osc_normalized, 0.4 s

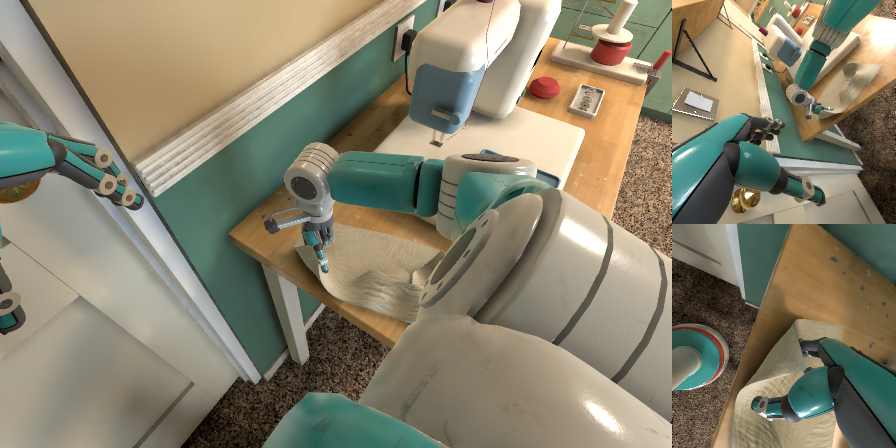R 265 -284 790, -55 35 -76, 64 -41 -65, 44, tips 10 4 82, 16 58 83, 4 57 83, -7 27 44, -14 26 40. L 247 -67 1109, 0 0 -100, -26 97 0, 63, tips 10 8 81, 14 -69 82, 3 -70 83, -8 -70 80, -19 -69 68. Head -55 52. Camera 81 -64 1257, 35 -50 -79, -82 -57 0

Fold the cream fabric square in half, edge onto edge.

[-0.080, -0.109, 0.000, 0.000, 0.000, 0.000, -0.39, 0.000, 0.000, 0.000, 0.000, 0.000, 0.000, 0.000, 0.000, 0.000, 0.000, 0.000, 0.000, 0.000, 0.000, 0.000, 0.000, 0.000, 0.000, 0.000, 0.000, 0.000, -1.00, 0.000, 0.000, 0.000, 0.000, 0.000, 0.000, 0.000, 0.000, 0.000, 0.000, 0.000, 0.000, 0.000, 0.000, 0.000, 0.000, 0.000]
